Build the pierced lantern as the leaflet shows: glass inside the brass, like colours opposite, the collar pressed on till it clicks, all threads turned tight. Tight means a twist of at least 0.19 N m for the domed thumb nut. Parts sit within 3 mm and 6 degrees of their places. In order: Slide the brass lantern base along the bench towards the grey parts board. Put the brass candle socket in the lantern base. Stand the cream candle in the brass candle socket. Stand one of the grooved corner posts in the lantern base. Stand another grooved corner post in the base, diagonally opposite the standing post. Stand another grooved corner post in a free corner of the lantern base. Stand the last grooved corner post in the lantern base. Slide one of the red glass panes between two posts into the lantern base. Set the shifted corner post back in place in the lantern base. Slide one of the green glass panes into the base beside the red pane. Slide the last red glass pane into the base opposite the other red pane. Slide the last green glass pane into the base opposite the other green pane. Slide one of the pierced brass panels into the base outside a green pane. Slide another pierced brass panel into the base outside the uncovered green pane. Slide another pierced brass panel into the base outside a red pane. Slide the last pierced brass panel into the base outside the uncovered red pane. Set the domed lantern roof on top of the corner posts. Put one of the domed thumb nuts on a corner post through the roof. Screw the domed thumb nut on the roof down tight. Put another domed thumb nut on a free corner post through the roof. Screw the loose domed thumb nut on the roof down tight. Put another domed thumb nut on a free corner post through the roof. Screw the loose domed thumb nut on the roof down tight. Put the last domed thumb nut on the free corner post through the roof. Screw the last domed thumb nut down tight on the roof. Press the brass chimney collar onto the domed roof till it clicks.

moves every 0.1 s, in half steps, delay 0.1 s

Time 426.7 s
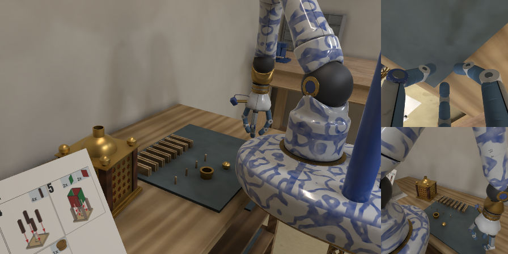C523 R561620529500600500534500594032t500476646i521512646m479512646e555487488

B501531500
B501539500
B501546500
B500550500
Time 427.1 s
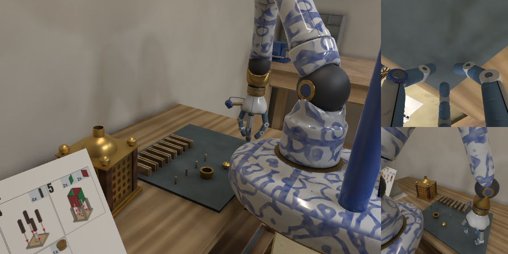C523 R553620517500600500534500594032t500476646i521512646m479512646e547487475

B500552500
B501552500
B501549500
B501544500
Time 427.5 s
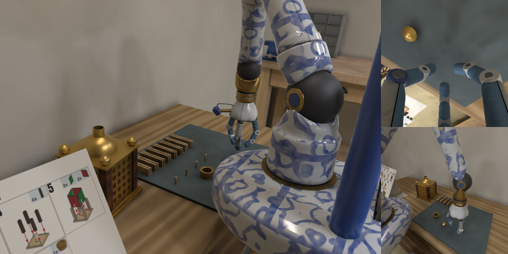C523 R542620498500600500534500594032t500476646i521512646m479512646e535487457

B500537500
B500529499
B500518500
hold
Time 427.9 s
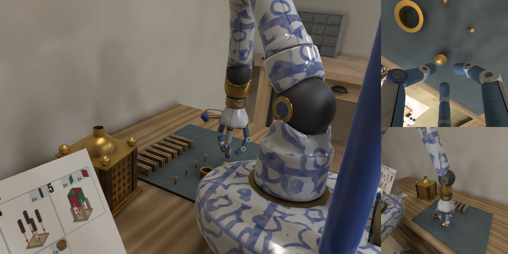C523 R534620485500600500534500594032t500476646i521512646m479512646e528487446

hold
hold
hold
hold
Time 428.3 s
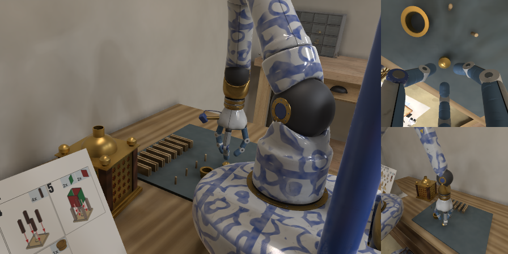C523 R534620485500600500534500594032t500476646i521512646m479512646e528487446

R497512500
R496524498
R496534498
R498538501501502502500
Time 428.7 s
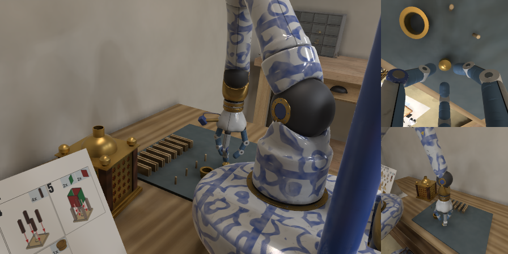C523 R533624485500600500534500594032t500476646i521512646m479512646e528490449

R500534500
R500524500
hold
hold
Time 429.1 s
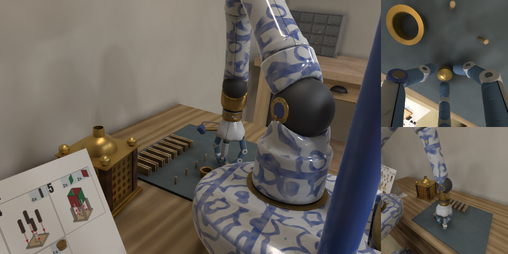C523 R533630485500600500535500594032t500476646i521512646m479512646e529493453

R502500499
hold
Rt500502500i498499500m502499500
Rt500505500i496497500m504498500
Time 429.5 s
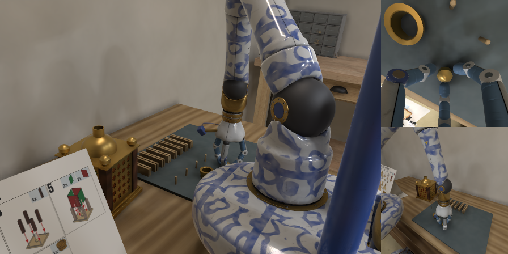C523 R533630485500600500535500594032t500476646i521512646m479512646e529493453

Rm504498500
Rt500505500i496497500m504498500
Rt500505500i496498500m504498500
Rt500499500i499500500m501499500
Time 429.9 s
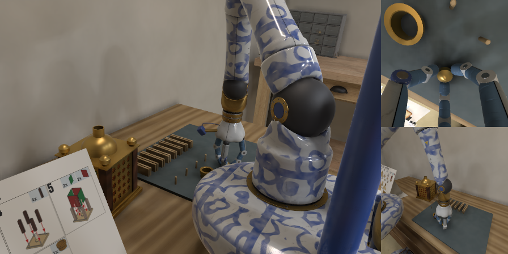C523 R533630485500600500535500594023t500482647i517510647m483510647e529493453

Rt500504498i494496497m506496497
Rt500509495i488492493m512493493
Rt500513494i484490491m516491491
hold
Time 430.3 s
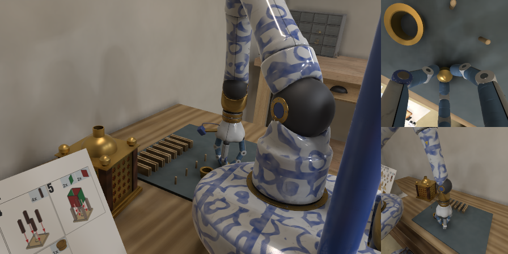C523 R533630485500600500535500594020t500482646i516509646m484509646e529493453

hold
R493482498500494500500
R485464497500484500500
R470464491500464500500
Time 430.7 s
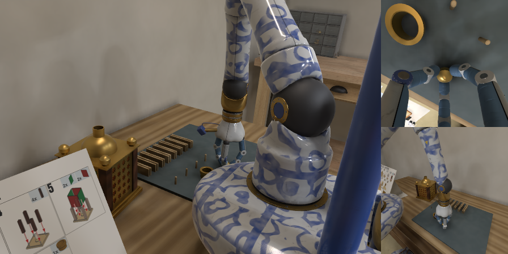C523 R532628485500600500532500595019t500483646i515509646m484509646e528490450

R454470488499444498500
R443472484499432498500
R437472482500428500500
R437472482500426500500
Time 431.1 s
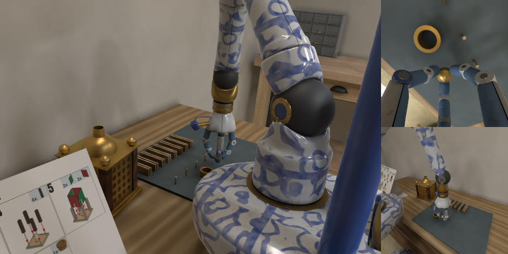C523 R522621482500600500490500600019t500483646i515509646m484509646e525486443

R437470482500426500500
R437470482498426501500
R437470482498426501500
R438472483500426500500
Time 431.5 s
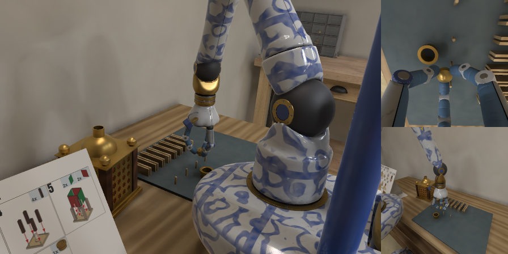C523 R508615477500600500439500580019t500483646i515509646m484509646e524483437

R435472483500426500500
R437472482498426501500
R437472482498426501500
R438472483500426500500
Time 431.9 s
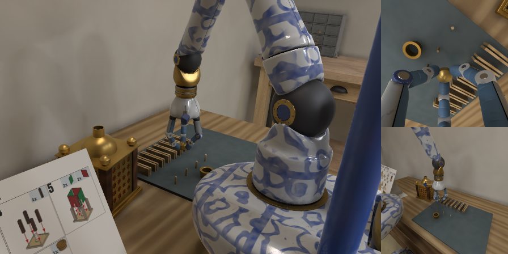C523 R495609474500600500407500536019t500483646i515509646m484509646e523481434

R435470483500426500500
R437470482500426500500
R438472483498426501500
R437472482498426501500
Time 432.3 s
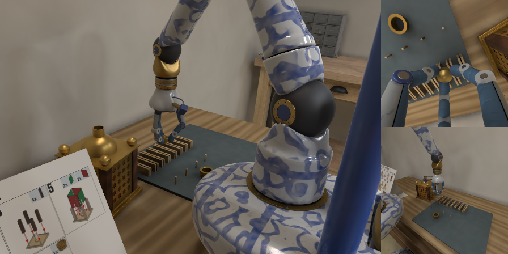C523 R481603470500600500402500481019t500483646i515509646m484509646e522481433

R437472482500426500500
R437472482500426500500
R437472482500426500500i486490492m515493492
R435470483500426500500
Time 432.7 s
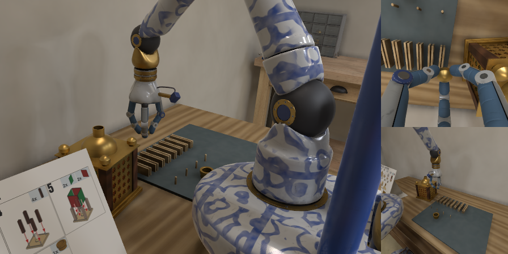C523 R467597466500600500427500432019t500483646i515509646m484509646e520482433

R437470482498426501500
R437472482498426501500
R438472483500426500500
R437472482500426500500
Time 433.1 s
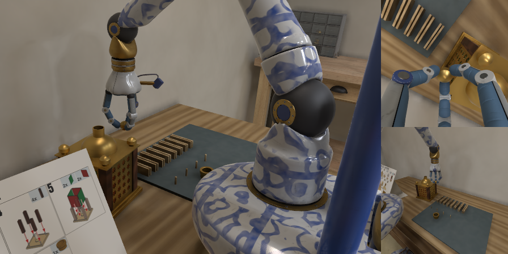C523 R454591462500600500474500404019t500483646i516509646m485509646e517485435

R437472482500426500500
R442474485500432500500
R450482486500442500500
R468502490498462501500
